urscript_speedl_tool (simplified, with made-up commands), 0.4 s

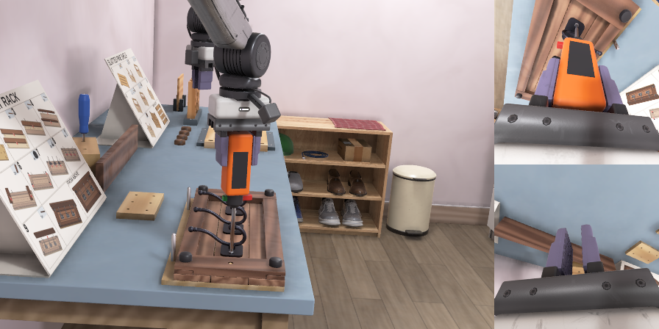R -109 233 1722, 0 100 0, 64 0 -77, 15. L -2 260 1042, 0 100 1, -95 0 -30, 42. Base. Camera 462, 2 25 97, 100 -6 0

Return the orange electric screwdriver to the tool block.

right: speedl(in_tool([0.000, 0.000, 0.000, 0.00, 0.00, 0.00]), a=5)
right: rq_move(213)
left: speedl(in_tool([-0.001, 0.003, -0.029, -0.01, 0.01, -0.10]), a=5)
left: rq_move(168)
set_base([0.000, 0.000, 0.000])
